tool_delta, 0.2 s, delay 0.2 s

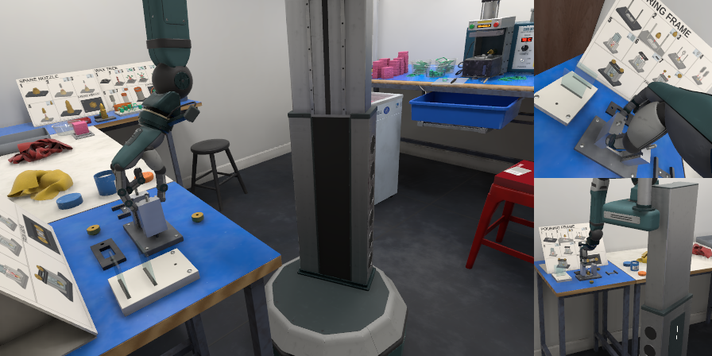R -260 269 579, 7 99 -10, -83 0 -56, 24, tips 16 20 124, 16 71 126, 6 45 63. Base. Camera 1164, -4 39 92, 99 10 0

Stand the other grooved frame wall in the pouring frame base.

R498501512499499500485t501517496i502483496m500500500 B500500500
